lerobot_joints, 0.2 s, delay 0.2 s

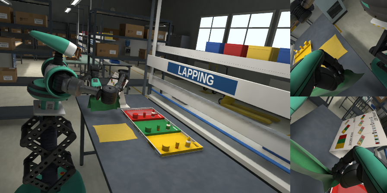R joints 85 38 -71 98 98 -70 -25, 480 -21 1022, 0 0 -100, 14 99 0, 0, tips 15 36 124, 24 45 124, 6 47 123, -10 43 56, -22 42 51. L joints 61 37 -49 132 89 -85 -15, 293 2 1022, 0 0 -100, 15 99 0, 0, tips 16 -38 123, 24 -51 125, 5 -47 125, -10 -43 56, -22 -42 51. Torso joints 263. Base. Camera -117 -1492 1491, 49 83 -27, 87 -48 11
{"right_j1.pos": 84.8, "right_j2.pos": 38.4, "right_j3.pos": -70.5, "right_j4.pos": 98.2, "right_j5.pos": 98.4, "right_j6.pos": -69.7, "right_j7.pos": -25.4, "right_grip.pos": 0, "right_thumb_x.pos": 14.5, "right_thumb_y.pos": 35.5, "right_thumb_z.pos": 123.5, "right_index_x.pos": 23.6, "right_index_y.pos": 45.2, "right_index_z.pos": 124.0, "right_middle_x.pos": 5.7, "right_middle_y.pos": 47.4, "right_middle_z.pos": 123.2, "right_ring_x.pos": -10.4, "right_ring_y.pos": 42.7, "right_ring_z.pos": 55.9, "right_little_x.pos": -21.9, "right_little_y.pos": 41.8, "right_little_z.pos": 51.0, "left_j1.pos": 60.6, "left_j2.pos": 37.5, "left_j3.pos": -49.1, "left_j4.pos": 131.9, "left_j5.pos": 89.3, "left_j6.pos": -84.8, "left_j7.pos": -15.1, "left_grip.pos": 0, "left_thumb_x.pos": 15.8, "left_thumb_y.pos": -37.9, "left_thumb_z.pos": 123.1, "left_index_x.pos": 23.8, "left_index_y.pos": -50.5, "left_index_z.pos": 124.9, "left_middle_x.pos": 5.1, "left_middle_y.pos": -46.9, "left_middle_z.pos": 125.1, "left_ring_x.pos": -10.0, "left_ring_y.pos": -43.3, "left_ring_z.pos": 55.7, "left_little_x.pos": -21.8, "left_little_y.pos": -41.8, "left_little_z.pos": 51.0, "t1.pos": 263.2, "forward.pos": 0.0, "left.pos": 0.0, "turn_left.pos": 0.0}

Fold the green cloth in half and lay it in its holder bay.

{"right_j1.pos": 84.8, "right_j2.pos": 38.4, "right_j3.pos": -70.6, "right_j4.pos": 98.2, "right_j5.pos": 98.4, "right_j6.pos": -69.7, "right_j7.pos": -25.4, "right_grip.pos": 0, "right_thumb_x.pos": 16.7, "right_thumb_y.pos": 50.8, "right_thumb_z.pos": 117.8, "right_index_x.pos": 21.0, "right_index_y.pos": 39.1, "right_index_z.pos": 121.4, "right_middle_x.pos": 5.0, "right_middle_y.pos": 43.1, "right_middle_z.pos": 121.2, "right_ring_x.pos": -10.6, "right_ring_y.pos": 42.8, "right_ring_z.pos": 55.8, "right_little_x.pos": -21.1, "right_little_y.pos": 41.0, "right_little_z.pos": 51.8, "left_j1.pos": 60.6, "left_j2.pos": 37.5, "left_j3.pos": -49.1, "left_j4.pos": 131.9, "left_j5.pos": 89.3, "left_j6.pos": -84.8, "left_j7.pos": -15.1, "left_grip.pos": 0, "left_thumb_x.pos": 16.7, "left_thumb_y.pos": -51.8, "left_thumb_z.pos": 118.0, "left_index_x.pos": 21.8, "left_index_y.pos": -43.9, "left_index_z.pos": 122.1, "left_middle_x.pos": 5.0, "left_middle_y.pos": -38.8, "left_middle_z.pos": 120.4, "left_ring_x.pos": -10.3, "left_ring_y.pos": -42.9, "left_ring_z.pos": 55.6, "left_little_x.pos": -21.2, "left_little_y.pos": -41.1, "left_little_z.pos": 51.3, "t1.pos": 263.2, "forward.pos": -0.1, "left.pos": 0.0, "turn_left.pos": 0.0}
